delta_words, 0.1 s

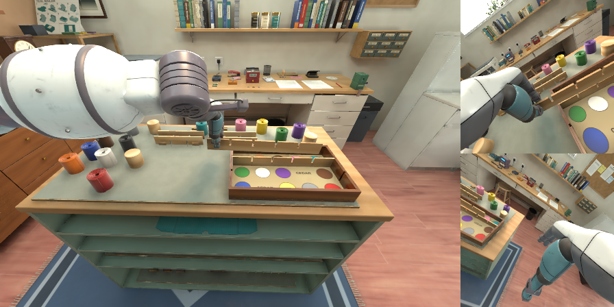R 579 95 210, 0 100 0, 7 0 100, 119, tips 21 -14 152, 30 130 154, 6 130 155. L -42 291 442, 4 99 13, -3 13 -99, 0, tips 22 -48 153, 30 -68 155, 6 -68 154. Base. Head 4 38. Camera 431, 0 61 79, 100 0 0

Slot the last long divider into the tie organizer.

R right 0 tipaway 0t500500500i500500500 L right 46 down 5 near 28 tipnear 1t502483494i500511496m500505498 B500500500 E499500
